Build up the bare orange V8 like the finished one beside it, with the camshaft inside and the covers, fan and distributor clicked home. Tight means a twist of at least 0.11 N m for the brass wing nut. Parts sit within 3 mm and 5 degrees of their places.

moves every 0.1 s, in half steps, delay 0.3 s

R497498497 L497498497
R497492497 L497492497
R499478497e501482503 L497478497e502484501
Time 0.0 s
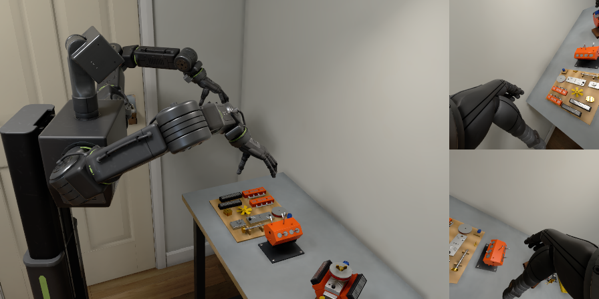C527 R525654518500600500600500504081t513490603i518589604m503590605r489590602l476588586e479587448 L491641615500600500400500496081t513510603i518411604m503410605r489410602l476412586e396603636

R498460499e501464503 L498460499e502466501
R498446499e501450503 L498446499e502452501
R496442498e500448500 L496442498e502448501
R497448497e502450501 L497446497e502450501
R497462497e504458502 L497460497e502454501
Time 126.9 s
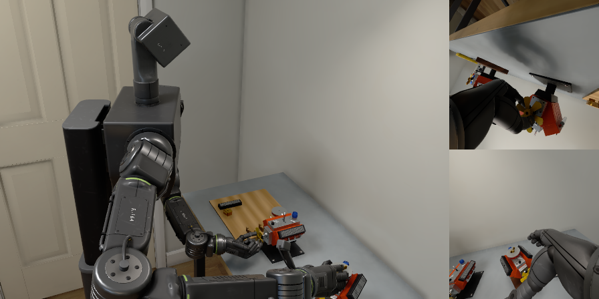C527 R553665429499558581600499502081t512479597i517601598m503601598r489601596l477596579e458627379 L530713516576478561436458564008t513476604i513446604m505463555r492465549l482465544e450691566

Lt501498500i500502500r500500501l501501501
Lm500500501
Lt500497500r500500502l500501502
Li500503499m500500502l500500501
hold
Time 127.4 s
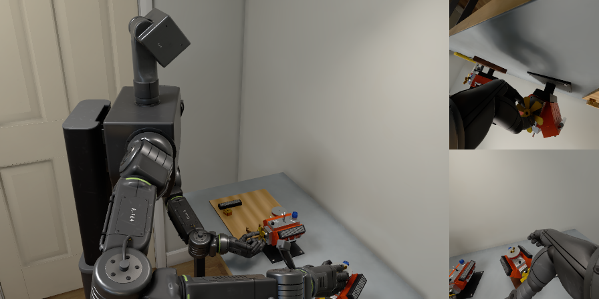C527 R553665429499558581600499502081t512479597i517601598m503601598r489601596l477596579e458627379 L533713516576478561436458564009t513476604i513446605m505463555r492465549l482466544e451691566

Lt500499500i500501500m500500502r500500501l500500501
Lt500502500i500498500m500500502r500500502l500500502
L499498502501500498500t500509500i500491501l500500503
Lt500504500i499497500m500500502
Lt500508500i499493500m500500502r500500502
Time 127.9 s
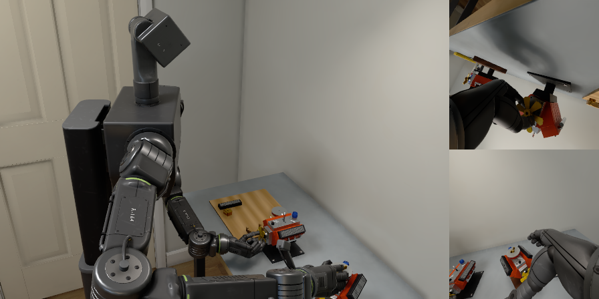C527 R553665429499558581600499502081t512479597i517601598m503601598r489601596l477596579e458627379 L532713516576478561436458564009t513476604i513445605m505464557r492465551l482466546e451691566

Lt500509500i500492500m500500502l500500501
Lm500500502
L495500502m500500503r500500501
L484500497m500500502r500501502l501501501
L473498492500502500500
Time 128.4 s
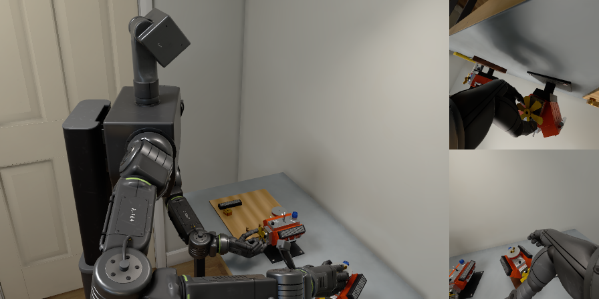C527 R553665429499558581600499502081t512479597i517601598m503601598r489601596l477596579e458627379 L533713516576477561435458564025t512486605i512435605m505464560r492465554l482466549e451691566

L467496492498506504500r500501501
L466494498495510506500e485496524
L475490511492516514500
L485486524490522517500
L492484532488528521500
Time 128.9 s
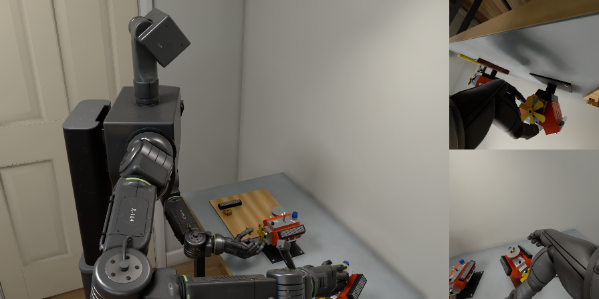C527 R553665429499558581600499502081t512479597i517601598m503601598r489601596l477596579e458627379 L528713515577478560437457565030t512490604i513432605m505464562r492466556l482467550e449691567

L494484532488528521500
L497484527490524517500
L499486522494518513500
L506492516497512507500
L516496514
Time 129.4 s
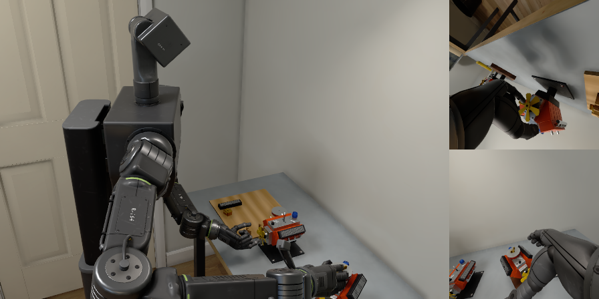C527 R553665429499558581600499502081t512479597i517601598m503601598r489601596l477596579e458627379 L526711520589495546457455578030t512490604i513432605m505464562r492466556l482467550e446688581

L522498514
L526498516
L529498517
L534500517
hold
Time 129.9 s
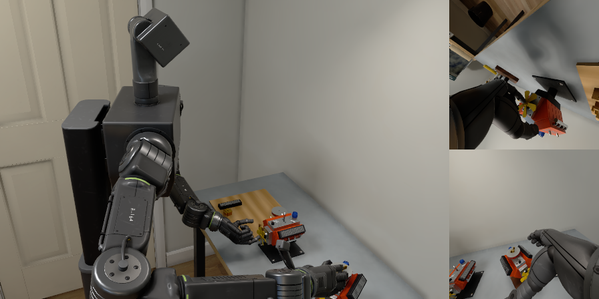C527 R552665429499558582600499502081t512479597i517601598m503601598r489601596l477596579e458627379 L527710522592500539465455582030t512490604i513432605m505464562r492466556l482467550e447686589

hold
hold
L518498513
L509498509i500499502
L499500502i500499502
L490500498
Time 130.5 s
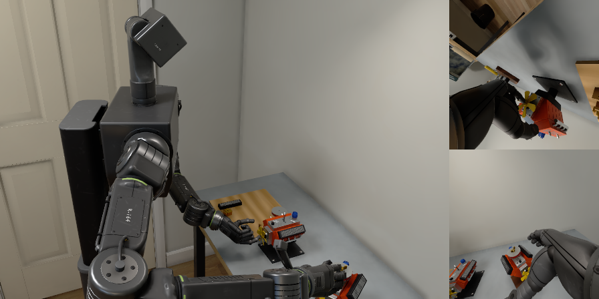C527 R551664428499558582600499502081t512479597i517601598m503601598r489601596l477596579e458627379 L528710522593502537468455583030t512490604i512432604m505464562r492466556l482467550e449685590

L479500493
L468500488
L454498481i500500499
L446498478
L448500479
